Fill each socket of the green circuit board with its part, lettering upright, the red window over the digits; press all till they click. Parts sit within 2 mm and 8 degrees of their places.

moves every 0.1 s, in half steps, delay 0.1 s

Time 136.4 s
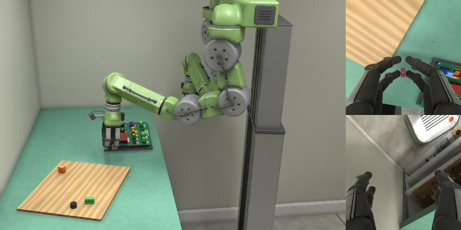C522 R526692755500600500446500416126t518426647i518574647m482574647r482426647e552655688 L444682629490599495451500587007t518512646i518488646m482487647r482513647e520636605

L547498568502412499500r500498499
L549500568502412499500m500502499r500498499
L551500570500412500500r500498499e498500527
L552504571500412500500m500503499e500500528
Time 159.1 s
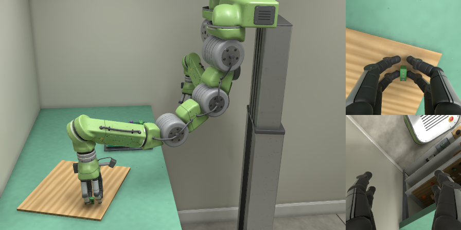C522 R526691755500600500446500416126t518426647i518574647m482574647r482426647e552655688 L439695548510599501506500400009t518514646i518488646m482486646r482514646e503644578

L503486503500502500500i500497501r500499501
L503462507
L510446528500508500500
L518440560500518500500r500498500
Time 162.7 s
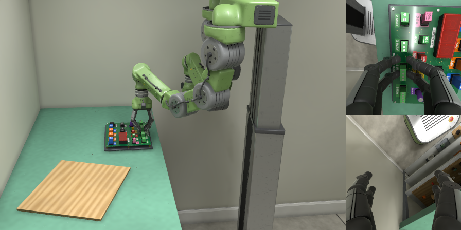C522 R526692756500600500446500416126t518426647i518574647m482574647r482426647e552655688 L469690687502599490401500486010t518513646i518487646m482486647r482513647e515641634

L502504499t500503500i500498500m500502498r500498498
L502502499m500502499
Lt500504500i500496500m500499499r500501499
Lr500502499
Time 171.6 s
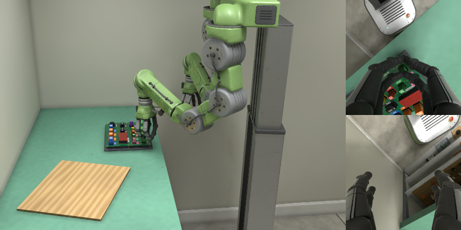C522 R526691755499600500446500416126t518426647i518574647m482574647r482426647e552655688 L477689661504600497447500415000t518507646i518494646m482494643r482507643e527649612

L506510495
L494478499r500496501
L469472497
L448478493
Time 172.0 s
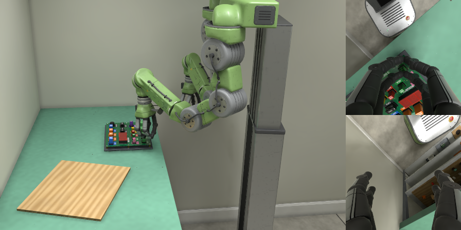C522 R526692756500600500446500416126t518426647i518574647m482574647r482426647e552655688 L474686661508600495447500415000t518507646i518494646m482494645r482507645e525644614

L450498489
L463506492
L481506495
hold
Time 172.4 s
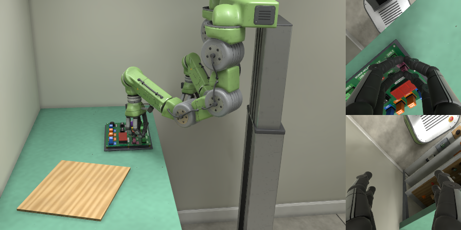C522 R526692756500600500446500416126t518426647i518574647m482574647r482426647e552655688 L466686659509599494447500415000t518507646i518494646m482494646r482507645e520643616

hold
Lr500496499
hold
hold
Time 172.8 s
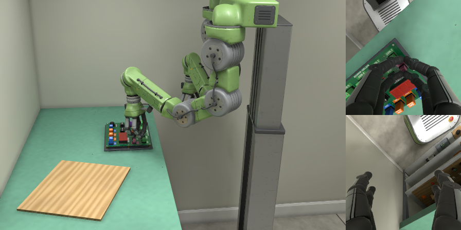C522 R526691756500600500446500416126t518426647i518574647m482574647r482426647e552655688 L466686659509599494447500415000t518507646i518494646m482494646r482507646e519643616

Lm500504499
L502500499
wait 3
L503504497
L503512497
L508522494
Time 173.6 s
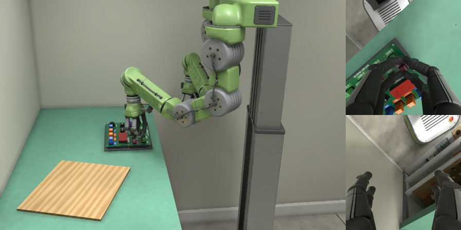C522 R526692756500600500446500416126t518426647i518574647m482574647r482426647e552655688 L466687659509599494447500415000t518507646i518494646m482494646r482507646e519644616

L514532489
L517542486m500503499r500497499
L516550487
L516550487m500502500
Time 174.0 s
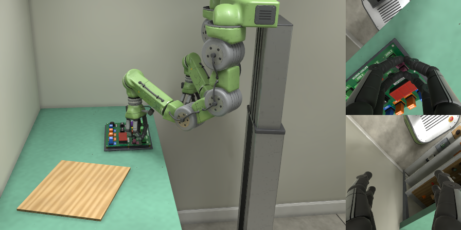C522 R526691756500600500446499416126t518426647i518574647m482574647r482426647e552655688 L467688659505600497447500415000t518507646i518494646m482495644r482507644e521647615

L511542488r500497501
L503510495m500501502
L497478503m500501502r500498502
L493472526r500499501
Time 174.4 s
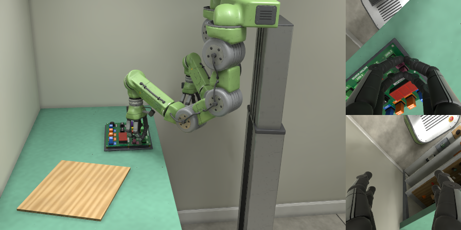C522 R526692756500600500446500416126t518426647i518574647m482574647r482426647e552655688 L467688659505600496447500415000t518507646i518494646m482495643r482506643e521647615

L490480549
L496498549
L499506537r500497499
L499512518m500503499
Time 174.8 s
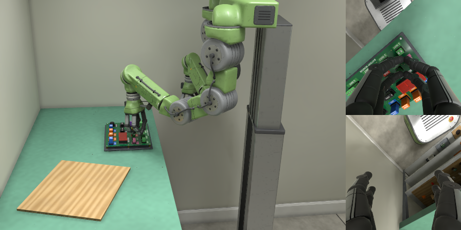C522 R526692756500600500446500416126t518426647i518574647m482574647r482426647e552655688 L465685668509599494447499415000t518507646i518494646m482493646r482507645e515643622

L503514503
L508522491
L513530487
L514542486
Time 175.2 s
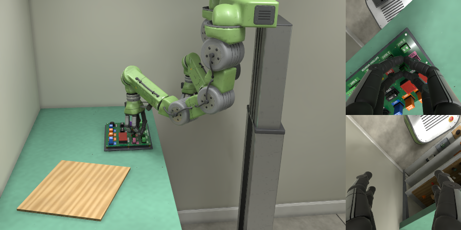C522 R526691756500600500446500416126t518426647i518574647m482574647r482426647e552655688 L465688669508600495447500415000t518507646i518494646m482494645r482506645e515644622

L516550485
L514550486m500502501r500498501
L513542487
L505510493m500501502
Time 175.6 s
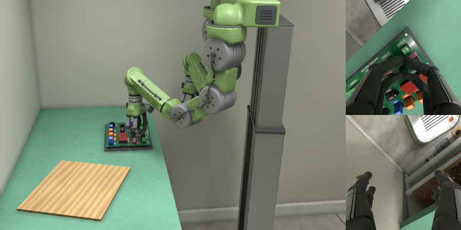C522 R527691755499600500446499416126t518426647i518574647m482574647r482426647e552655688 L465689669504600497447500415000t518507646i518494646m482495643r482507643e517647621

L492478496r500499502
L464472493m500500501
L442480488
L445504483m500502499r500498499
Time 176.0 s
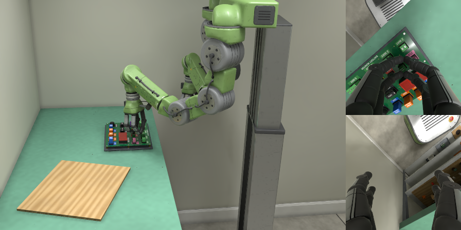C522 R526692756500600500446500416126t518426647i518574647m482574647r482426647e552655688 L462685669508600495447500415000t518507646i518494646m482493645r482507645e514643623

L459516487r500497499
L478518492
L495516497
L508522494
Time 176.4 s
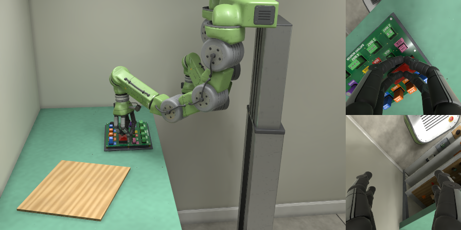C522 R526692756500600500446500416126t518426647i518574647m482574647r482426647e552655688 L453688666509599494447500415000t518507646i518494646m482493645r482507645e508643624

L515530490m500503500
L518542488m500503500
L517550486
L517550486
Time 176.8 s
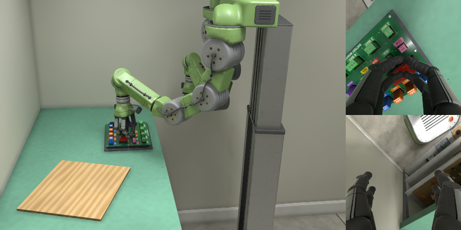C522 R526691756500600500446500416126t518426647i518574647m482574647r482426647e552655688 L453689666506600496447500415000t518507646i518494646m482494644r482507644e509644623

L514542486
L507510492
L496476495
L477464485
